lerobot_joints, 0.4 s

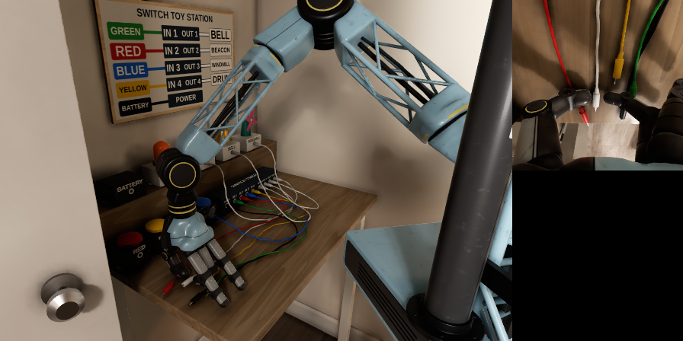R joints -28 51 49 112 -52 46 -120, 316 541 7, -3 -4 -100, -69 -72 5, 19, tips 0 -22 158, 30 125 157, 0 20 160, -30 122 159. Torso joints 438. Base. Camera -346 504 528, 92 -17 -35, -18 -98 0
{"j1.pos": -27.6, "j2.pos": 50.5, "j3.pos": 48.6, "j4.pos": 111.7, "j5.pos": -51.8, "j6.pos": 46.1, "j7.pos": -120.0, "grip.pos": 12, "thumb_x.pos": 0.0, "thumb_y.pos": -22.2, "thumb_z.pos": 157.9, "index_x.pos": 30.3, "index_y.pos": 124.6, "index_z.pos": 157.1, "middle_x.pos": 0.0, "middle_y.pos": 19.6, "middle_z.pos": 160.3, "ring_x.pos": -30.3, "ring_y.pos": 122.1, "ring_z.pos": 159.3, "t1.pos": 438.1, "forward.pos": 0.0, "left.pos": 0.0, "turn_left.pos": 0.0}

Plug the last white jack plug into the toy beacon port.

{"j1.pos": -27.6, "j2.pos": 50.5, "j3.pos": 48.6, "j4.pos": 111.7, "j5.pos": -51.8, "j6.pos": 46.1, "j7.pos": -119.9, "grip.pos": 6, "thumb_x.pos": 0.0, "thumb_y.pos": -17.2, "thumb_z.pos": 157.9, "index_x.pos": 30.3, "index_y.pos": 124.6, "index_z.pos": 157.2, "middle_x.pos": 0.0, "middle_y.pos": 14.4, "middle_z.pos": 160.3, "ring_x.pos": -30.3, "ring_y.pos": 125.2, "ring_z.pos": 156.7, "t1.pos": 438.1, "forward.pos": 0.0, "left.pos": 0.0, "turn_left.pos": 0.0}
